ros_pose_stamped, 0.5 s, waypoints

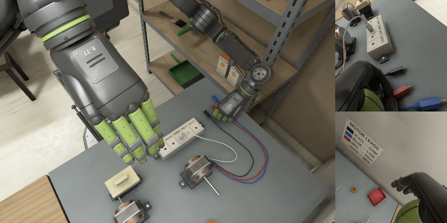R 548 -176 458, 0 0 -100, 100 0 0, 96, tips 15 -12 123, 21 106 124, 4 106 125, -13 107 122, -28 104 102. L 505 210 -5, -19 0 -98, 0 100 0, 0, tips 18 -35 106, 19 -53 108, 7 -44 74, -10 -40 65, -21 -39 59. Base. Camera 719 -254 754, -40 36 -84, 69 73 -2
right_pose: {position: {x: 0.5484, y: -0.1763, z: 0.4580}, orientation: {x: -0.707, y: -0.707, z: 0.001, w: 0.001}}
right_gripper: {position: 0.0960}
right_thumb: {thumb_x: 0.0150, thumb_y: -0.0120, thumb_z: 0.1231}
right_index: {index_x: 0.0211, index_y: 0.1056, index_z: 0.1242}
right_middle: {middle_x: 0.0039, middle_y: 0.1063, middle_z: 0.1253}
right_ring: {ring_x: -0.0125, ring_y: 0.1067, ring_z: 0.1216}
right_little: {little_x: -0.0281, little_y: 0.1043, little_z: 0.1022}
left_pose: {position: {x: 0.5052, y: 0.2102, z: -0.0048}, orientation: {x: -0.001, y: -0.996, z: 0.001, w: 0.094}}
left_gripper: {position: 0.0000}
left_thumb: {thumb_x: 0.0175, thumb_y: -0.0354, thumb_z: 0.1059}
left_index: {index_x: 0.0190, index_y: -0.0530, index_z: 0.1076}
left_middle: {middle_x: 0.0067, middle_y: -0.0440, middle_z: 0.0737}
left_ring: {ring_x: -0.0098, ring_y: -0.0404, ring_z: 0.0650}
left_little: {little_x: -0.0213, little_y: -0.0388, little_z: 0.0588}
base: {forward: 0.0000, left: 0.0000, turn_left: 0.000}

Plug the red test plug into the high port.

right_pose: {position: {x: 0.5486, y: -0.1761, z: 0.4580}, orientation: {x: -0.707, y: -0.707, z: 0.001, w: 0.001}}
left_pose: {position: {x: 0.5022, y: 0.2022, z: 0.0199}, orientation: {x: -0.001, y: -0.996, z: 0.001, w: 0.094}}
left_thumb: {thumb_x: 0.0181, thumb_y: -0.0394, thumb_z: 0.1041}
left_index: {index_x: 0.0193, index_y: -0.0505, index_z: 0.1065}
left_middle: {middle_x: 0.0067, middle_y: -0.0441, middle_z: 0.0676}
left_ring: {ring_x: -0.0098, ring_y: -0.0408, ring_z: 0.0593}
left_little: {little_x: -0.0204, little_y: -0.0402, little_z: 0.0536}
